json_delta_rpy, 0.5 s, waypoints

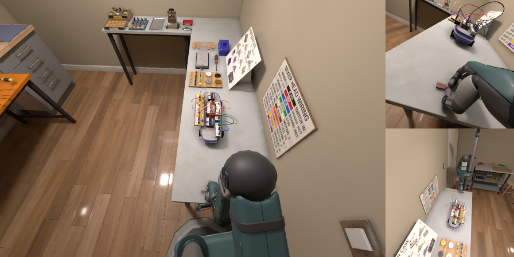R 42 374 -4, -27 6 -96, 39 92 -5, 1, tips 17 34 106, 19 59 107, 6 43 74. Base. Head 82 58. Camera -50 241 855, 7 52 -85, 99 -14 0

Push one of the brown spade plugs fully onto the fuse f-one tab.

{"arm": {"position": {"x": -3.1, "y": -0.8, "z": -0.8}, "rotation": {"roll": 0.0, "pitch": 0.1, "yaw": 0.1}, "grip": 0.00, "thumb": {"thumb_x": 0.0, "thumb_y": 5.0, "thumb_z": 0.0}, "index": {"index_x": 0.0, "index_y": -7.6, "index_z": 0.5}, "middle": {"middle_x": 0.2, "middle_y": 0.1, "middle_z": -0.1}}}
